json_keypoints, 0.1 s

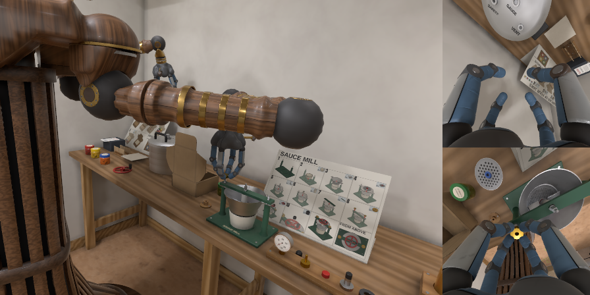R 514 -198 969, 1 0 -100, -88 -47 -1, 22, tips 0 -19 179, 22 0 179, 0 22 179, -20 0 178. L 607 546 1229, 29 17 -94, -93 -17 -32, 69, tips 0 45 179, 45 0 179, 0 -44 179, -44 0 178. Base. Camera -71 -902 1304, 60 76 -25, 80 -60 8
{"right": {"points": [513.0, -197.8, 1088.6, 532.1, -187.9, 968.8, 495.2, -207.6, 968.5], "thumb": [0.0, -19.3, 179.4], "index": [21.6, 0.4, 178.9], "middle": [-0.1, 22.2, 179.1], "ring": [-20.1, 0.2, 178.5]}, "left": {"points": [572.1, 525.7, 1341.7, 565.6, 538.1, 1214.4, 648.9, 553.8, 1243.1], "thumb": [0.0, 44.5, 178.8], "index": [44.6, 0.0, 178.5], "middle": [-0.1, -44.5, 178.7], "ring": [-44.1, -0.3, 178.5]}, "base": [0.0, 0.0, 0.000]}

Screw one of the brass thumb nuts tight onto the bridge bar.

{"right": {"points": [515.3, -197.4, 1087.2, 528.1, -190.8, 967.2, 503.9, -203.7, 967.1], "thumb": [0.0, -5.2, 172.4], "index": [3.9, -0.2, 169.7], "middle": [0.8, 3.2, 169.1], "ring": [-4.1, -1.4, 169.5]}, "left": {"points": [571.9, 525.6, 1341.7, 565.5, 538.3, 1214.5, 648.6, 553.8, 1243.2], "thumb": [0.0, 44.5, 179.3], "index": [44.8, 0.0, 178.3], "middle": [-0.1, -44.7, 178.4], "ring": [-44.4, -0.3, 178.6]}, "base": [0.0, -0.2, 0.000]}
